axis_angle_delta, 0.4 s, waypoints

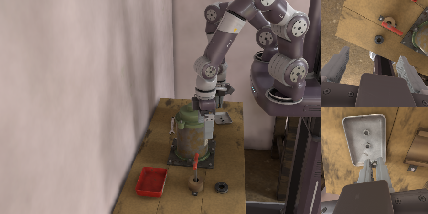R 271 -303 819, 0 1 -100, 95 31 0, 12. L 345 319 1073, -1 0 -100, 21 -98 0, 94. Base. Camera 355 1351 1728, 12 -87 -48, -99 -11 -5

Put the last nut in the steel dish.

right position: -1.2 -1.3 -1.4; rotation: -0.09 0.02 -1.00 5.6; gripper: 0.0
left position: 0.0 0.0 0.0
base: 0.0 0.0 0.0
